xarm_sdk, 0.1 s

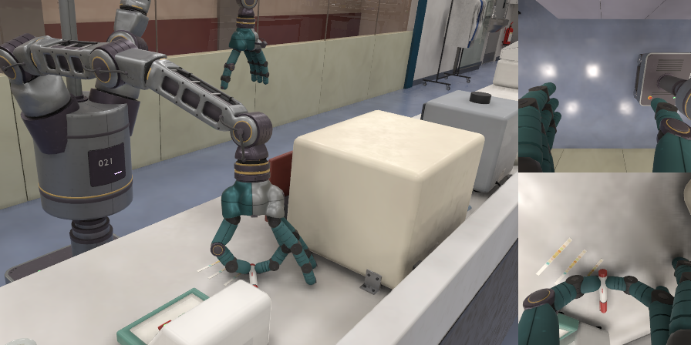R 1004 -137 9, 18 -11 -98, 71 70 6, 8, tips 0 -22 207, 37 147 220, 0 14 210, -37 132 229. L 179 706 232, 0 0 -100, 0 -100 0, 202, tips 0 120 232, 37 -117 234, 0 -117 234, -37 -117 234. Camera 1621 -886 675, -59 71 -38, 76 65 5
right.set_servo_cartesian([1003.6, -137.2, 9.1, 176.7, 11.6, 133.7])
right.set_gripper_position(34)
right.move_thumb(0.0, -22.4, 207.2)
right.move_index(36.8, 147.0, 219.8)
right.move_middle(0.0, 14.0, 210.0)
right.move_ring(-36.8, 132.1, 228.6)
left.set_servo_cartesian([178.6, 706.0, 231.5, 179.9, 0.1, -0.1])
left.set_gripper_position(850)
left.move_thumb(0.0, 119.6, 231.8)
left.move_index(36.8, -116.9, 234.5)
left.move_middle(0.0, -116.9, 234.5)
left.move_ring(-36.8, -116.9, 234.5)

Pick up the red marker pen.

right.set_servo_cartesian([992.5, -146.5, 24.1, 176.7, 11.1, 134.6])
right.set_gripper_position(0)
right.move_thumb(0.0, -11.4, 202.2)
right.move_index(36.9, 136.0, 226.8)
right.move_middle(0.0, -3.0, 201.0)
right.move_ring(-36.9, 125.1, 231.6)
left.set_servo_cartesian([178.7, 705.9, 231.7, 179.9, 0.1, 0.0])
